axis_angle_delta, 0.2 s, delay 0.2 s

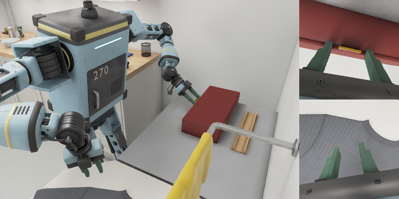R 305 -367 172, 1 21 -98, 71 69 15, 34. L 379 377 87, 81 0 -58, 0 100 0, 62. Base. Camera 748 -717 750, -46 73 -50, 86 52 -2

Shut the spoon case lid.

right position: 0.0 0.0 -0.1; rotation: -0.07 0.99 -0.08 0.4; gripper: 9.2
left position: -0.3 0.0 0.4; rotation: 0.21 0.87 0.44 0.1; gripper: 6.2
base: 0.0 0.0 0.0
